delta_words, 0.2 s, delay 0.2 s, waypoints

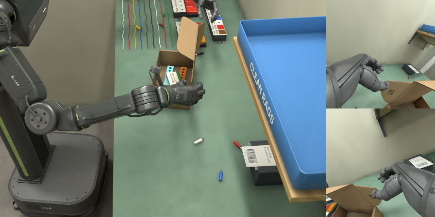R 87 775 847, 25 41 88, 96 1 -28, 30, tips 13 18 104, 18 61 105, 3 61 105, -11 61 102, -23 63 92. L 168 776 1229, -9 41 -91, -100 -1 9, 30, tips 13 -17 105, 18 -60 105, 3 -61 105, -10 -61 102, -23 -63 92. Base. Camera 1835, 0 72 69, 100 0 0

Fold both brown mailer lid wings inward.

R left 1 down 7 away 16 tipaway 0 open 5t500497500i500503500m500503500r500503500l500503500 L left 12 down 7 near 16 tipaway 0 open 4t500502500i500497500m500498500r500497500l500497500 B500500500
